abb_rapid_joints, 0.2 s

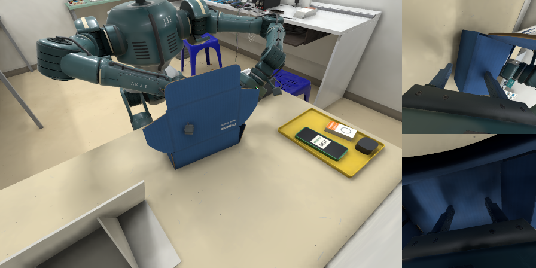R joints 105 17 -117 91 105 -68 70, 465 -52 15, 0 0 -100, -4 -100 0, 71. L joints 82 54 -85 99 119 -62 34, 468 128 80, -2 -68 -74, -2 -74 68, 75. Torso joints 247. Base. Camera 942 -224 518, -67 31 -68, 47 88 -7
T_ROB_R: MoveAbsJ [104.8,17.2,-117.0,91.4,104.9,-67.8,70.3], vmax, fine, tool0;
T_ROB_R: g_MoveTo 71.1;
T_ROB_L: MoveAbsJ [82.1,53.6,-85.0,98.8,119.4,-62.1,34.2], vmax, fine, tool0;
T_ROB_L: g_MoveTo 74.5;
Set_torso [247.2];
Set_base [0.0,0.0,0.0];

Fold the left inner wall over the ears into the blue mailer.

T_ROB_R: MoveAbsJ [103.6,17.5,-117.4,91.2,104.5,-66.5,69.8], vmax, fine, tool0;
T_ROB_R: g_MoveTo 70.4;
T_ROB_L: MoveAbsJ [85.2,49.4,-86.9,99.1,114.6,-63.3,41.1], vmax, fine, tool0;
T_ROB_L: g_MoveTo 69.5;
Set_torso [246.4];
